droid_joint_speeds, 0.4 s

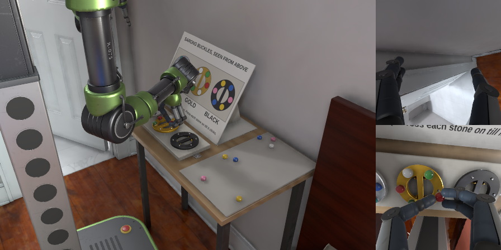R joints -32 -8 103 39 -84 104, 340 20 46, 0 0 -100, 29 -96 0, 9, tips 0 -13 129, 12 13 130, -12 13 130. L joints 57 28 89 9 -107 12, 452 762 259, 41 63 -66, -16 -66 -73, 126, tips 0 75 145, 12 -74 147, -12 -74 147. Torso joints 694. Base. Camera -102 -991 749, 38 75 -54, 89 -45 -1

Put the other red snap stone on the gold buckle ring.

[-0.02, 0.01, -0.10, 0.00, 0.08, -0.04, 0.96, 0.000, 0.000, 0.000, 0.000, 0.000, 0.000, 0.000, 0.000, 0.000, 0.00, 0.00, 0.00, 0.00, 0.00, 0.00, 0.00, 0.000, 0.000, 0.000, 0.000, 0.000, 0.000, 0.000, 0.000, 0.000, 0.000, 0.000, 0.000, 0.000]
